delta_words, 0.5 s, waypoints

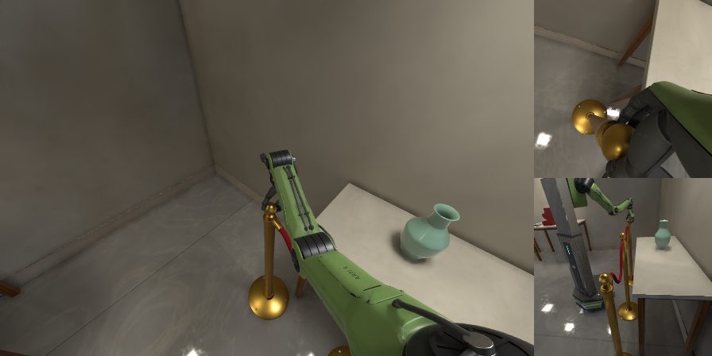R 13 605 502, -50 83 -25, 75 56 35, 44, tips 14 17 125, 24 75 125, 7 76 126, -10 44 55. Base. Camera 1546, 0 67 74, 100 0 0

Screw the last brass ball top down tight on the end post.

R near 4 tipaway 2 cw 67 tipleft 2 close 15t503516498i499492499m499490497r500500500 B500500500
